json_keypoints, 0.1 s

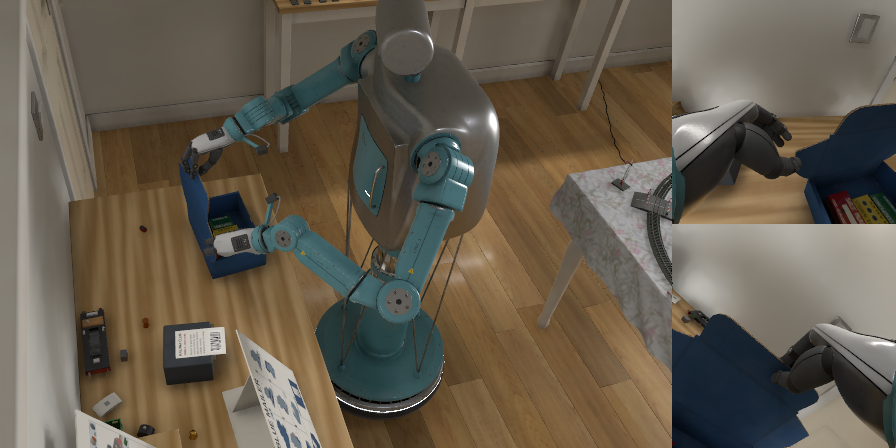R 558 -97 258, 41 5 -91, 91 10 41, 0, tips 15 40 124, 21 51 126, 5 52 124. L 534 105 209, 17 -68 -71, -98 -20 -4, 30, tips 15 -25 124, 21 -69 125, 4 -69 125. Base. Camera 689 1256 1453, -25 -66 -71, -95 29 7
{"right": {"points": [508.4, -103.0, 367.5, 548.6, -98.0, 254.1, 566.7, -96.0, 262.4], "thumb": [15.3, 39.7, 123.7], "index": [20.6, 51.4, 125.9], "middle": [5.0, 52.5, 124.3]}, "left": {"points": [513.4, 187.5, 294.2, 509.6, 100.3, 208.2, 558.2, 110.4, 210.1], "thumb": [15.2, -24.5, 124.4], "index": [21.2, -69.2, 125.4], "middle": [3.8, -69.3, 125.3]}, "base": [0.0, 0.0, 0.000]}

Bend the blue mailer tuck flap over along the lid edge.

{"right": {"points": [486.5, -105.2, 351.8, 544.6, -98.7, 246.5, 561.1, -96.8, 257.6], "thumb": [18.4, 65.3, 111.6], "index": [19.0, 29.1, 115.4], "middle": [5.0, 45.0, 120.2]}, "left": {"points": [513.8, 187.4, 294.0, 509.8, 100.2, 207.9, 558.9, 110.5, 209.9], "thumb": [15.4, -24.2, 124.4], "index": [21.2, -69.4, 125.5], "middle": [3.8, -69.5, 125.3]}}
